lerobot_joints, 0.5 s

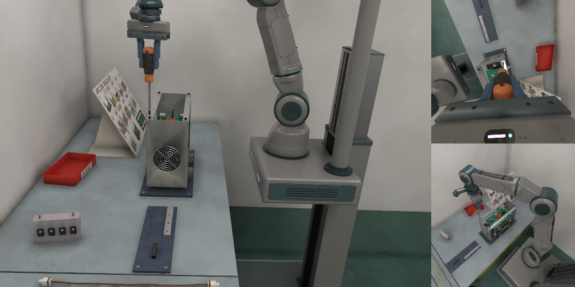R joints 14 15 34 83 -8 85 -59, 522 111 416, 0 0 -100, 98 -18 0, 31. Torso joints 505. Base. Camera 388 1250 639, -6 -92 -38, -100 4 6
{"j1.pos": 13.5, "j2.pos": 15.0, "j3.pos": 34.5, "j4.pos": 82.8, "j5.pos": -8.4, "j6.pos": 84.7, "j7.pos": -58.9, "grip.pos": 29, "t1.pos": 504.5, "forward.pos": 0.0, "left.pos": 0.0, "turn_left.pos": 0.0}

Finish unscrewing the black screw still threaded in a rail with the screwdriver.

{"j1.pos": 13.7, "j2.pos": 15.0, "j3.pos": 34.4, "j4.pos": 83.1, "j5.pos": -8.4, "j6.pos": 84.3, "j7.pos": -59.3, "grip.pos": 20, "t1.pos": 504.6, "forward.pos": 0.0, "left.pos": 0.0, "turn_left.pos": 0.0}
